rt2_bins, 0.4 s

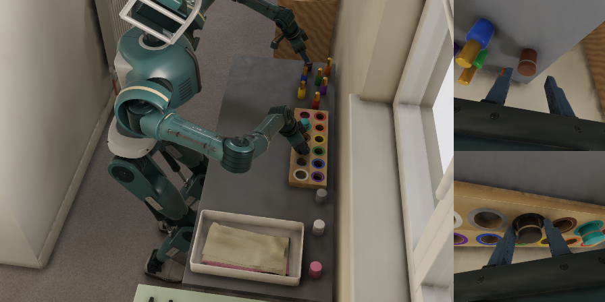R 520 -8 42, 41 24 -88, -50 86 0, 44. L 483 462 74, 44 17 -88, -34 94 1, 50. Base. Camera 491 -1268 1399, -12 65 -75, 98 19 0

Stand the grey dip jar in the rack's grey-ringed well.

0 127 102 156 128 128 118 153 128 128 128 128 128 128 139 128 128 128
